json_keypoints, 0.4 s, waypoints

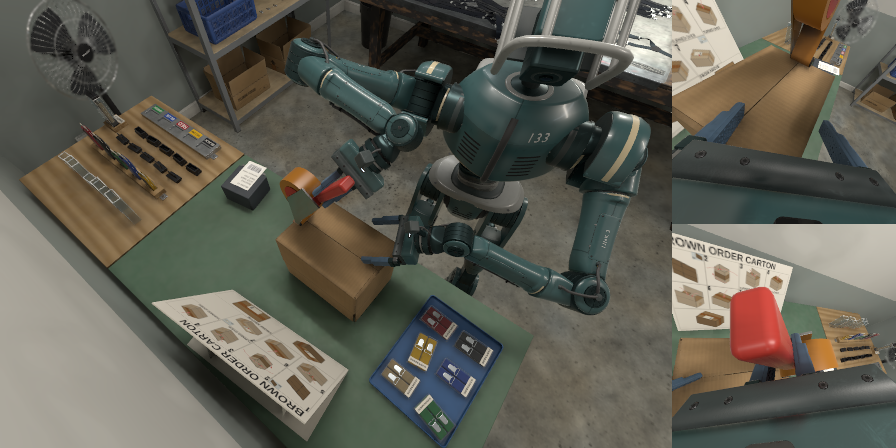R 446 -292 1263, 62 -54 -57, -15 -79 59, 22. L 402 -186 1089, 19 -88 -44, -98 -21 0, 105. Base. Camera 791 -52 1830, -45 -27 -85, -48 88 -3
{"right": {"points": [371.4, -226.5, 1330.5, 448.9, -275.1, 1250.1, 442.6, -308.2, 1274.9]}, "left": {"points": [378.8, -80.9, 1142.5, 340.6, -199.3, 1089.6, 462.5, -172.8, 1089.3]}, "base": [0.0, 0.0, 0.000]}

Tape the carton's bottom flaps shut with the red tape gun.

{"right": {"points": [372.3, -229.1, 1328.5, 448.3, -283.7, 1252.6, 445.1, -301.3, 1265.2]}, "left": {"points": [309.7, -79.4, 1130.4, 286.1, -201.7, 1077.9, 403.9, -160.9, 1077.9]}, "base": [0.0, -0.1, 0.000]}
